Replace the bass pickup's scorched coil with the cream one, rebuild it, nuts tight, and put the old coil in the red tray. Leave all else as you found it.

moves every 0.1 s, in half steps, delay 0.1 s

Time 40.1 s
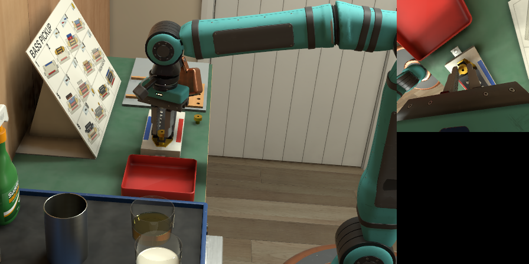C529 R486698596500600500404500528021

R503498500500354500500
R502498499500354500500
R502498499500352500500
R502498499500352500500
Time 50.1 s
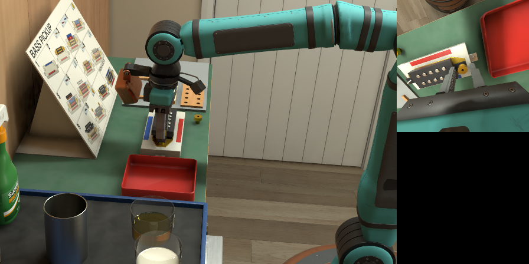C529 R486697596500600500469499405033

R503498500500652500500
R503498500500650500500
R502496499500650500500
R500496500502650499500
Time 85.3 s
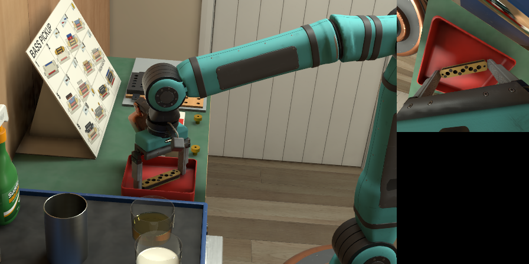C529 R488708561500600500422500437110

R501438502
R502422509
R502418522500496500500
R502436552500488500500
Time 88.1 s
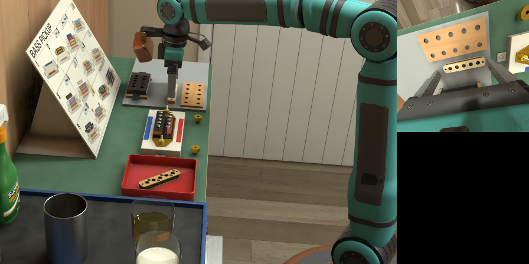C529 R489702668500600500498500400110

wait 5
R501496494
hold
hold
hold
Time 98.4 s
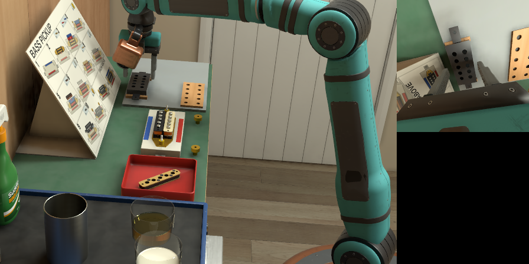C529 R465700677500600500600500497067

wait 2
R502500499
R502502499
R502510499
R503518498
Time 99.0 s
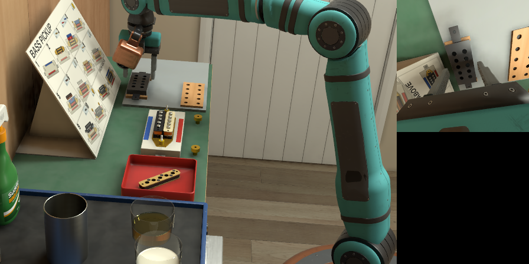C529 R465700676500600500600500497067

R502524496
R502526496
R500520497
R502512499
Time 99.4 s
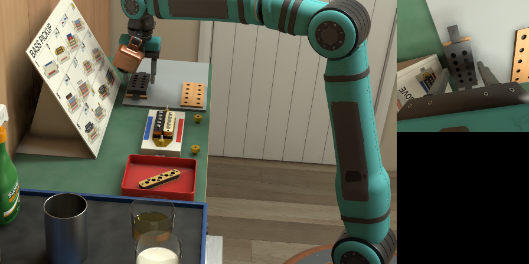C529 R465703676500600500600500497067

hold
hold
hold
R502498499500498500475
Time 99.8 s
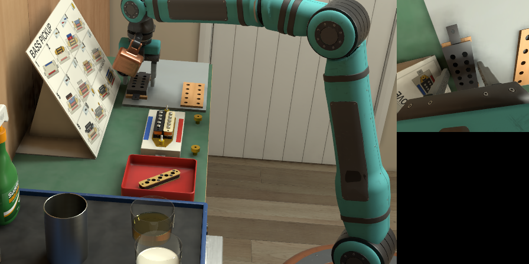C529 R465705676500600500600500497067

hold
hold
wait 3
R502488496
R504478495
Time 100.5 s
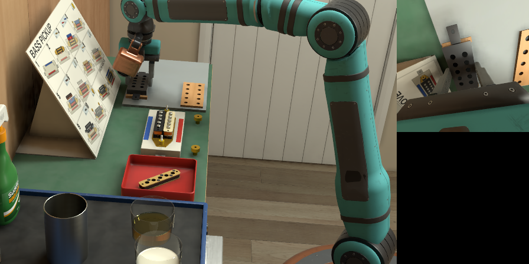C529 R465705676500600500600500498054

R506456485
R511440469
R526442432
R539456394
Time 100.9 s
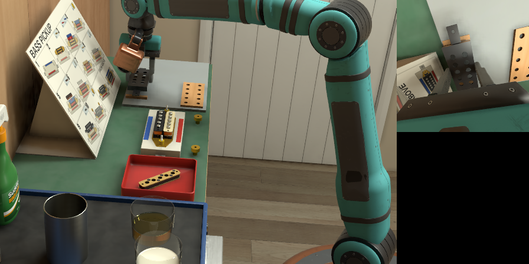C529 R466699674500600500600500498054

R550472362
R557480342
R560484335
R563486333
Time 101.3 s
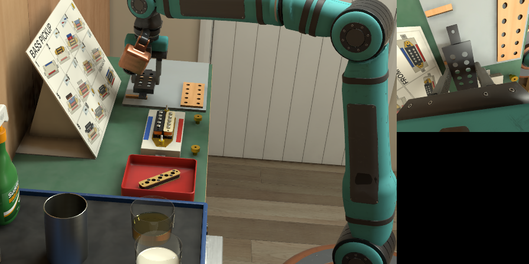C529 R472695656500600501600500498054

R563486333
R559488338
R551490360
R541494390
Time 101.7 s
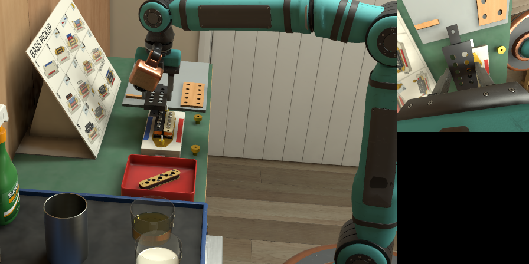C529 R481693630500600501600500498054

R526504429
R516514462
R506516485
R504514495
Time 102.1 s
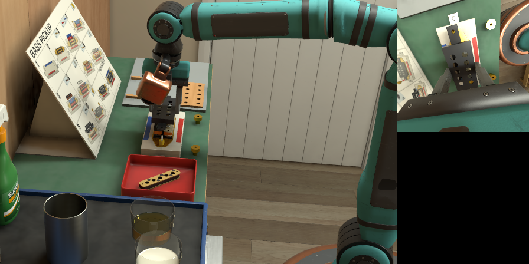C529 R486694616500600500600500498054

hold
hold
hold
hold
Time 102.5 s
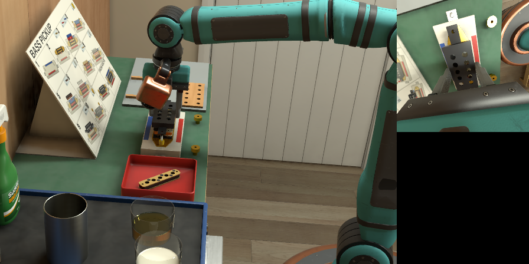C529 R487696615500600500600500498054

hold
hold
R501498502
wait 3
R503498500
R503500500
R502502499
R502506499
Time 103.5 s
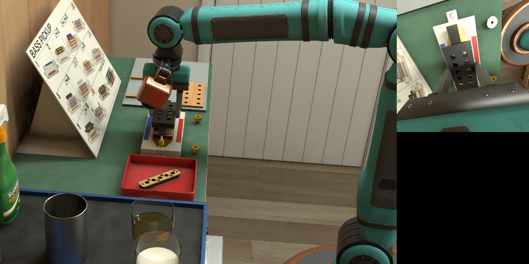C529 R487696615500600500600500498054

R502508499
R502510499
R502510499
R502510499
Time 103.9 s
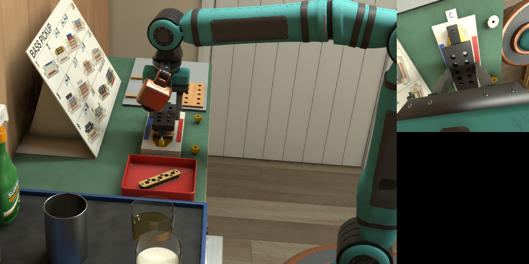C529 R487697615500600500600500498054

R503510500
R503510500
R503510500
R502512499
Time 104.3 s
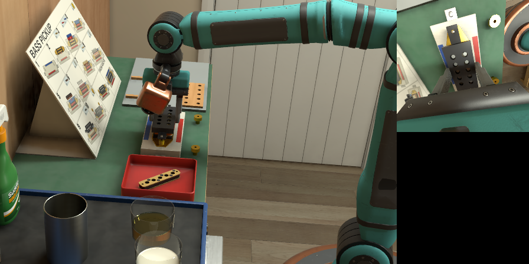C529 R487700615500600500600500498054

R502510499
hold
R502502499
hold
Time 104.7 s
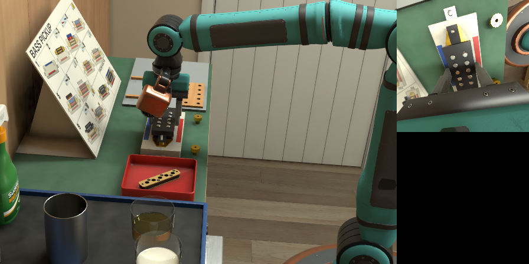C529 R487701615500600500600500498054

hold
R502500499500500500512
hold
hold
hold
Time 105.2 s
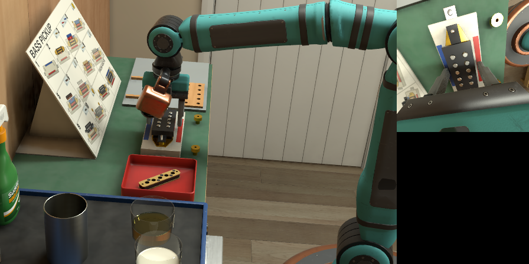C529 R487702615500600500600500498066

R503492500
R503480500
R504468502
R506458505
R523462520500496500467
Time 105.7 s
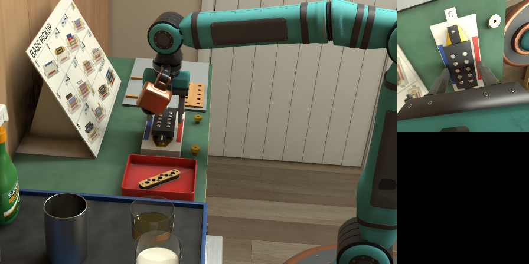C529 R487699615500600500600500498066

R549478543500492500500
R579494570500486500500
R603506590500482500500
R604514589500482500500
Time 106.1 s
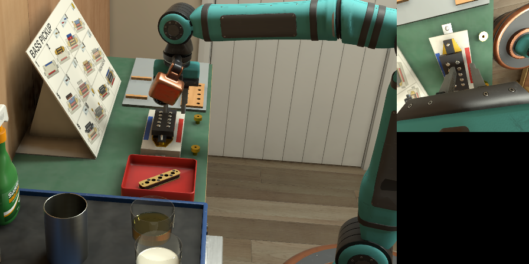C529 R497696624500600500600500504033

R585524574500482500500
R557530547502486499500
R530530525
R513522510
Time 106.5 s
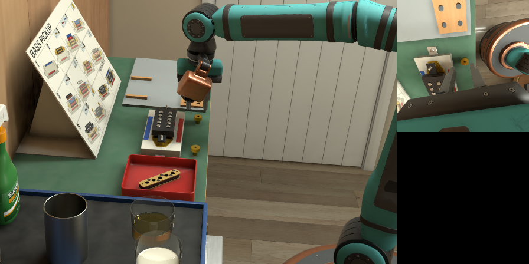C529 R508700634500600500599500513033

hold
hold
R502500499
hold
hold
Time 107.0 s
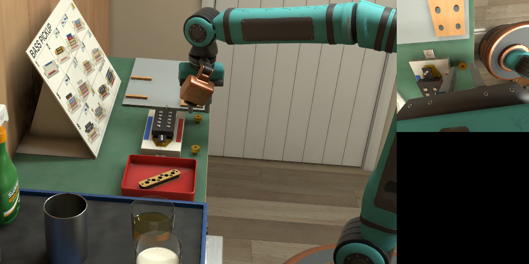C529 R508702634500600500599500513033

R502502499
R502506499
R502516499
R502524499
R503526500
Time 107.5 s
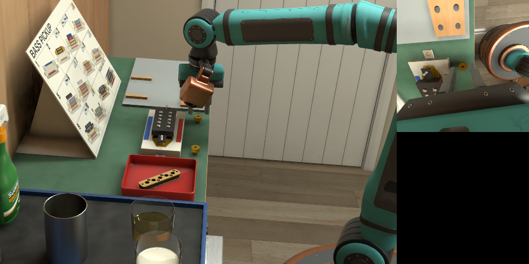C529 R508703634500600500599500513033

R503520500
hold
R502502499
hold
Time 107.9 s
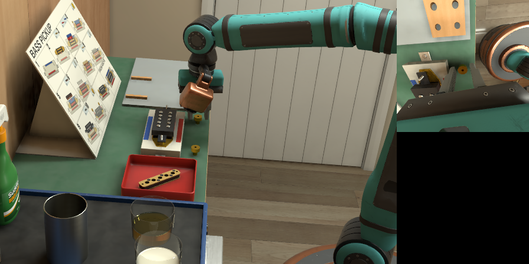C529 R508707634501600500599499513033

R502498499500498503467
hold
hold
R502498499500500500500
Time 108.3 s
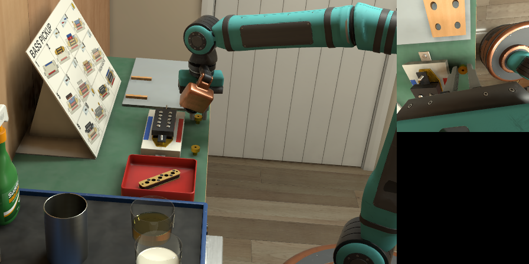C529 R508707634500600500599500514021

hold
hold
hold
R502492499
R502482499
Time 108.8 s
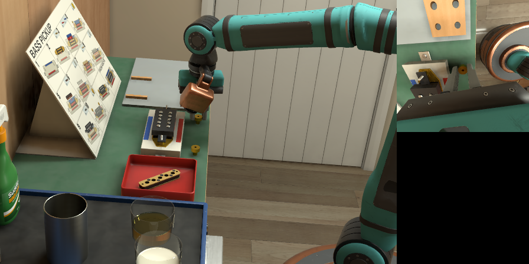C529 R508707634500600500599500514021

R502460499
R502440499
R500428500
R496430501500498500500
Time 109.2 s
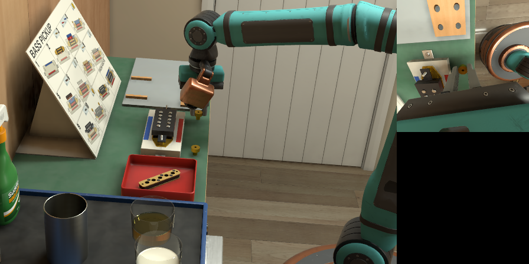C529 R508701634500600500599500514021

R474446500500488500500
R450466501500478500500
R419484500500464500500
R400492501500454500500
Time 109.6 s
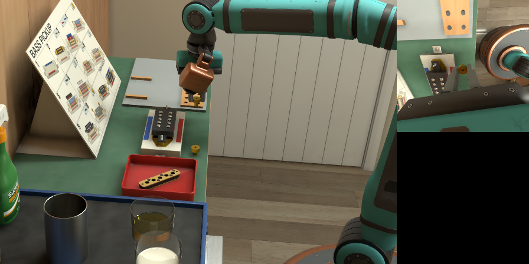C529 R505693634500600500598500518021

R404500501500450500500
R424502500500452500500
R456504499500466500500
R480504500501478502500
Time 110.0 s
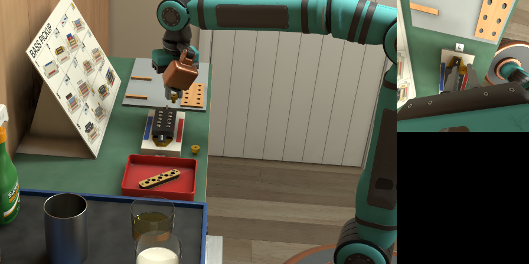C529 R490693635500600500590500543021

R494504499
hold
R502500499
hold
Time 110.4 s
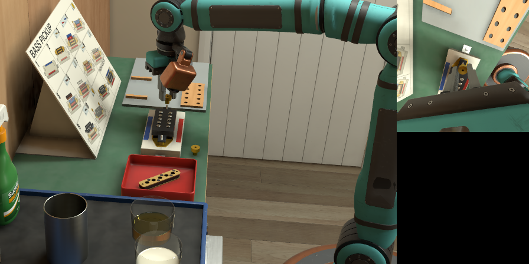C529 R487694635500600500586500551021

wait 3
R502500499
R502504499
R502508499
R502508499
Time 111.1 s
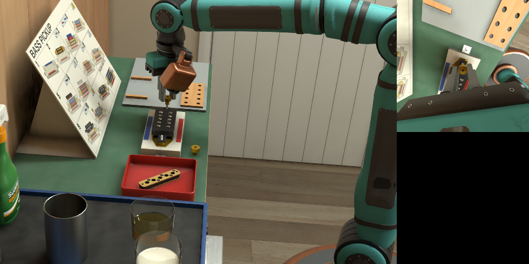C529 R487694635500600500586500551021

R502510499
R503510500
R503510500
R502508499
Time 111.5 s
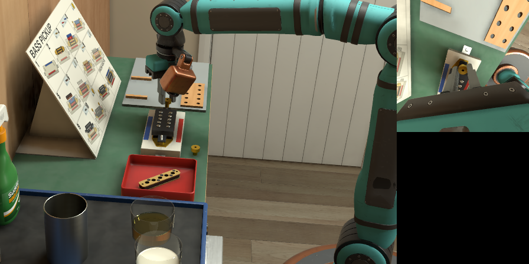C529 R487697635500600500586500551021

hold
hold
R502498499
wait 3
R503498500500546500500
R503500500500592500500
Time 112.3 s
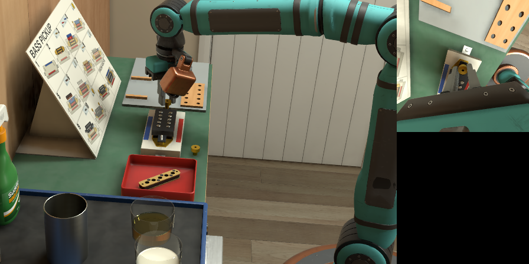C529 R487697635500600500586500551021

R503500500500630500500
R503500500500644500500
R503500500500648500500
R502500499500650500500
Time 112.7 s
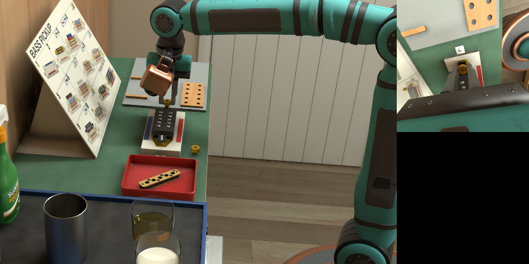C529 R487697635500600500597500476021

R502500499500650500500
R502500499500650500500
R502500499500650500500
R502500499500650500500
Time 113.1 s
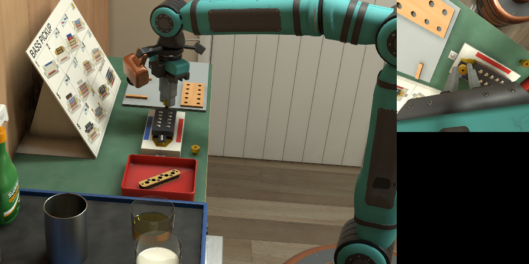C529 R487697635500600500557500418021

R502500499500650500500
R502500499500650500500
R502500499500650500500
R502500499500650500500
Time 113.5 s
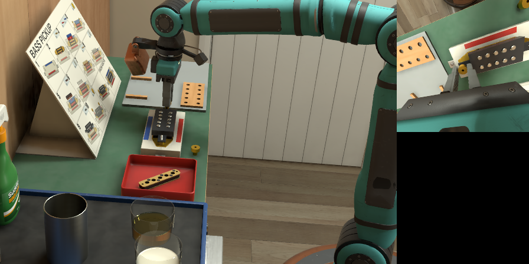C529 R487697635500600500478500402021

R502500499500650500500
R502500499500650500500
R502500499500648500500
R500500500500648500500
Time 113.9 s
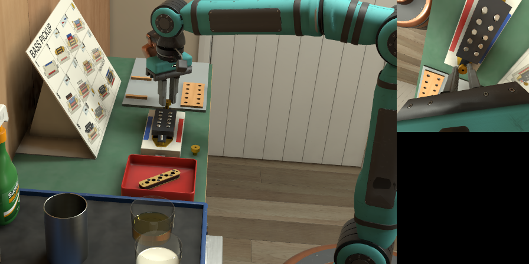C529 R487697635500600500414500450021

R500500500500650500500
R501500502500650500500
R501500502500650500500
R501500502500650500500
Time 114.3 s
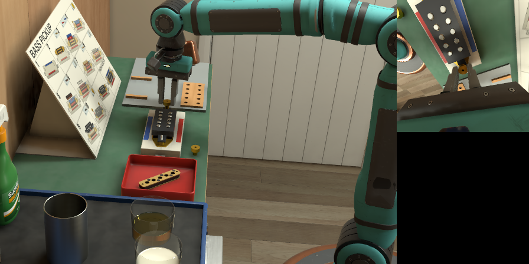C529 R487697635500600500408500539021

R501500502500650500500
R503500500500650500500
R503500500500650500500
R503500500500634500513
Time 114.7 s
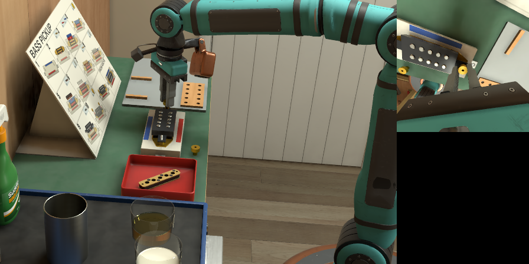C529 R487697635500600500456500590021

R503500500500558500500
R503500500500468500500
R502498499500398500500
R502498499500364500500
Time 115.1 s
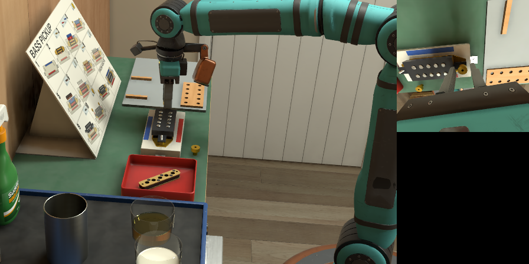C529 R487698635500600500482500598034

R502498499500352500500
R502496499500350500500
R502496499500348500500
R502496499500348500500
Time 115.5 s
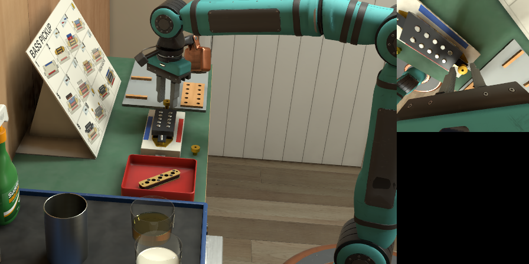C529 R487698635500600500417500555034

R502498499500348500500
R502498499501350502500
R502498499501350502500
R502496499501350502500
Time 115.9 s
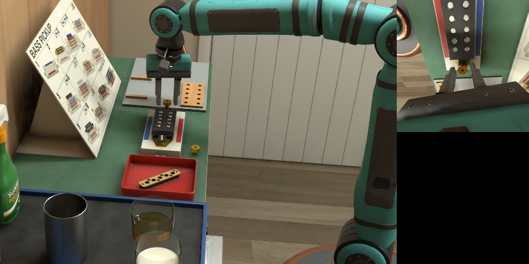C529 R487698635500600500403500476034

R502496499500348500500
R502496499500348500500
R503498500500348500500
R503498500498350501500
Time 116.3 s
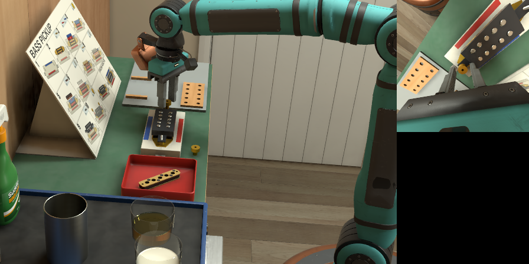C529 R487697635500600500462500407034

R503498500498350501500
R502498499498350501500
R502498499500348500500
R503496498500348500500
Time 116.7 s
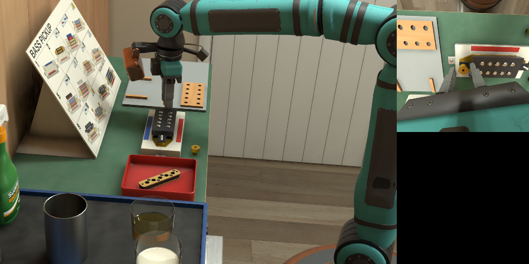C529 R487697635500600500543500410034

R502496499500348500500
R502496499500350500500
R502498499500350500500
R502498499500350500500
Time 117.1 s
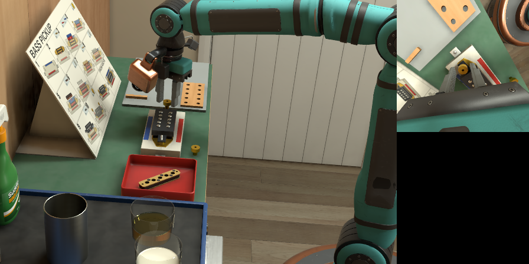C529 R487697635500600500592500461034

R502498499500350500500
R502498499500348500500
R503498500500348500500
R503498500500356500500
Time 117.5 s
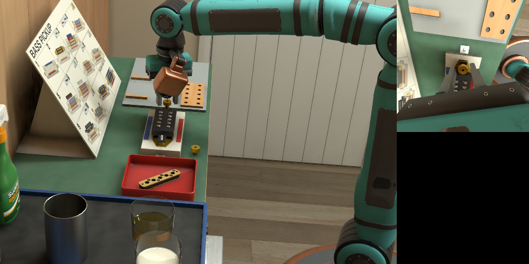C529 R487697635500600500591500542034

R502496499500396500500
R502498499500440500500
hold
hold
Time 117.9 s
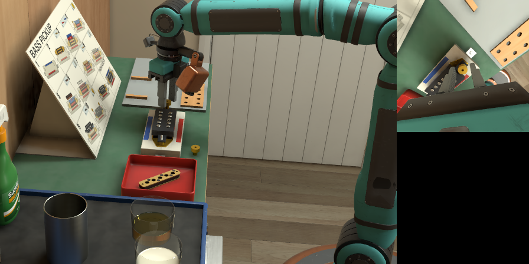C529 R487697635500600500555501584034

hold
hold
R502496499500546500479
R502496499500594500500
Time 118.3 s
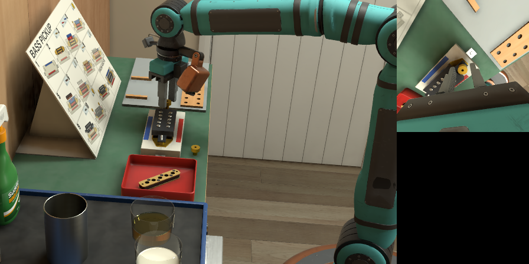C529 R487697635500600500557500582023

R502498499500632500500
R503498500500646500500
R503498500500650500500
R503498500500650500500
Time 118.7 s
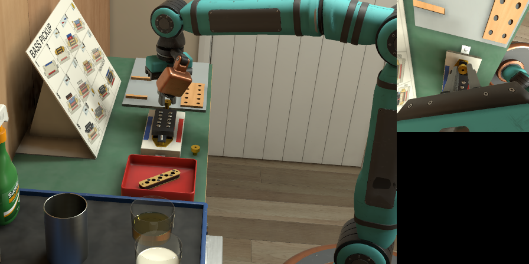C529 R487697635500600500595500532021

R502498499500652500490
R502498499500652500500
R502498499500652500500
R502498499500650500500
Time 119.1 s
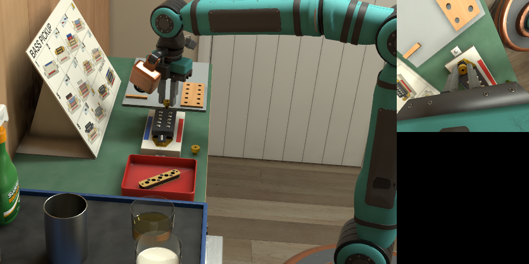C529 R487697635500600500587500451021

R502498499500650500500
R502498499500650500500
R502498499500652500500
R502498499500652500500
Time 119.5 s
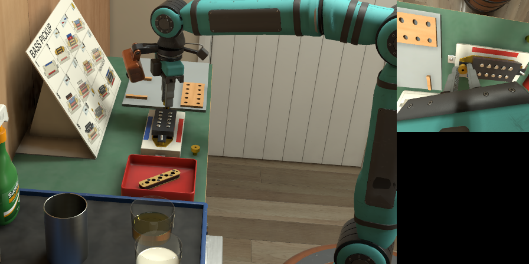C529 R487697635500600500523500403021

R502498499500652500500
R502498499500652500500
R502498499500652500500
R502498499500652500500
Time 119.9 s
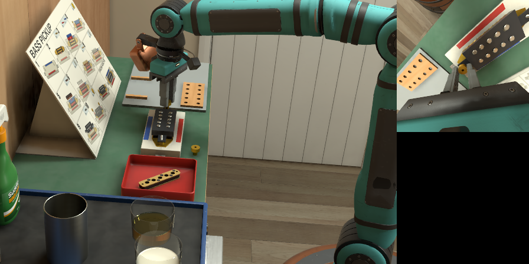C529 R487697635500600500443500418021

R502498499500650500500
R502498499500650500500
R502498499500650500500
R502498499500652500500
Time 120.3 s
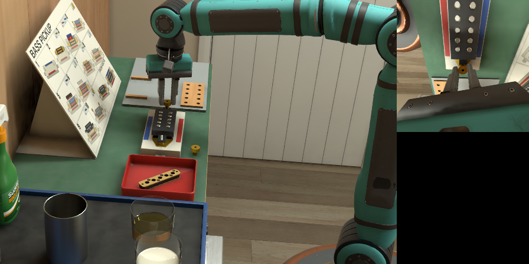C529 R487697635500600500401500487021

R502498499500652500500
R503498500500652500500
R503498500500652500500
R503498500500652500500
